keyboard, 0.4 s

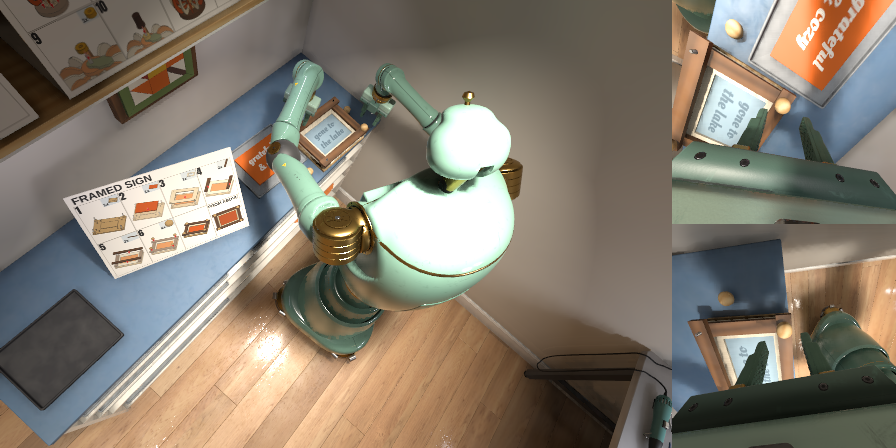R 401 1095 876, 1 100 0, 84 0 -54, 46. L 138 1092 823, 0 100 0, -92 0 39, 46. Base. Camera 1986, 23 90 37, 97 -24 0

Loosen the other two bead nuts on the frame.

R> a1 f33 s2 L> d1 f36 w1
